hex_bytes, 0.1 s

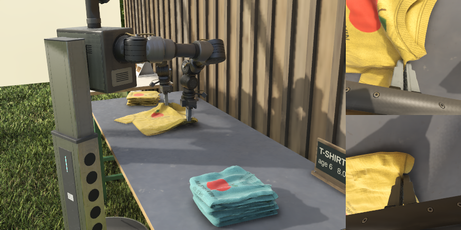R 65 622 1962, -3 100 7, 35 7 -94, 4. L -61 620 2286, 6 100 -5, -21 6 98, 4. Base. Camera 673, -1 29 96, 100 3 0

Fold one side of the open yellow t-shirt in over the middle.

8107ED76F8038127BCFE581B7FA76C7FC7EA7B1FDF800800800
